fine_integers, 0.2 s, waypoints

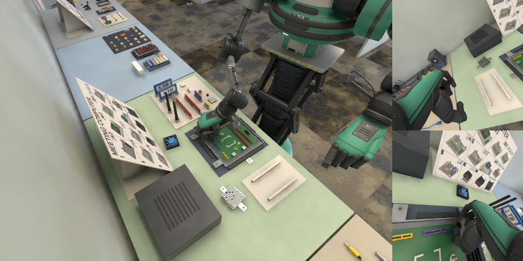R 492 -59 15, 1 1 -100, 71 -70 0, 5, tips 17 32 107, 18 59 109, 7 46 62, -10 44 56, -23 42 51. L 415 329 214, 0 0 -100, -100 2 0, 24, tips 17 -20 107, 16 -74 108, 6 -44 74, -10 -40 66, -21 -39 59. Base. Camera 846 295 703, -39 -47 -79, -72 69 -5
49176,-5943,1534,-28923,-12134,-267,527,1658,3220,10718,1838,5937,10934,658,4558,6235,-1029,4357,5595,-2261,4241,5086,41467,32902,21407,-22005,22421,-106,2445,1652,-1960,10673,1644,-7448,10768,619,-4362,7388,-990,-4045,6575,-2142,-3927,5929,0,0,0

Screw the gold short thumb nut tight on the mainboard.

49131,-5943,1593,-28924,-12138,-236,0,1907,4820,9769,2188,4237,9785,661,4557,6160,-1072,4318,5526,-2169,4198,5022,41410,32881,21439,-22002,22418,-110,2465,1678,-1945,10674,1643,-7435,10763,620,-4371,7388,-991,-4045,6585,-2117,-3929,5936,-7,4,2
